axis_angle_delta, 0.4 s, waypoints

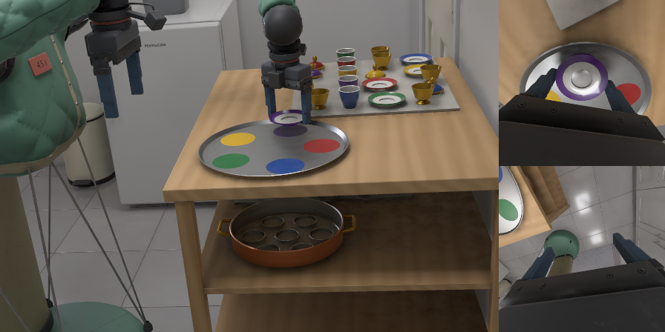R 513 -432 243, 0 0 -100, 0 -100 0, 110. L 712 20 43, 0 0 -100, 87 -50 0, 90. Base. Camera 973 -1500 594, -22 89 -40, 98 19 -9

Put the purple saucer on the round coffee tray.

right position: 0.0 0.0 0.0
left position: 0.1 0.0 -0.1; gripper: 8.0
base: 0.0 0.0 0.0
